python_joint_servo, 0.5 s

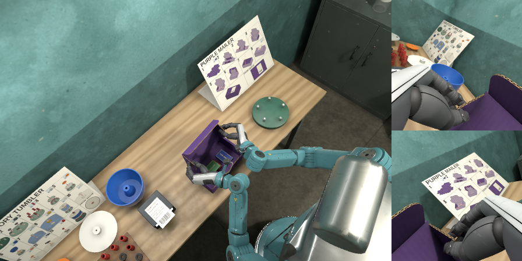R joints 41 8 -46 107 -38 -90 133, 612 -103 980, 89 27 -37, 30 -96 1, 0, tips 16 38 124, 20 54 126, 4 52 124. L joints 38 4 -42 107 -41 -87 130, 609 103 982, 89 -27 -36, -29 -96 0, 0, tips 15 -41 124, 22 -56 126, 4 -54 125. Torso joints 262. Base. Camera 240 305 2067, 38 -27 -89, -74 -66 -11
right.servo_j([0.719, 0.133, -0.799, 1.864, -0.657, -1.566, 2.328])
right.gripper.move(0.000)
right.move_thumb(0.016, 0.038, 0.124)
right.move_index(0.020, 0.054, 0.126)
right.move_middle(0.004, 0.052, 0.124)
left.servo_j([0.661, 0.078, -0.735, 1.876, -0.720, -1.521, 2.269])
left.gripper.move(0.000)
left.move_thumb(0.015, -0.041, 0.124)
left.move_index(0.022, -0.056, 0.126)
left.move_middle(0.004, -0.054, 0.125)
torso.move(0.262)
base.move(0.000, 0.000, 0.000)

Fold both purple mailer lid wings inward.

right.servo_j([0.576, 0.181, -0.881, 2.019, -0.748, -1.625, 2.358])
right.move_thumb(0.017, 0.048, 0.121)
right.move_index(0.020, 0.043, 0.122)
right.move_middle(0.004, 0.048, 0.122)
left.servo_j([0.534, 0.150, -0.844, 2.020, -0.787, -1.586, 2.330])
left.move_thumb(0.016, -0.052, 0.120)
left.move_index(0.020, -0.044, 0.122)
left.move_middle(0.004, -0.049, 0.123)
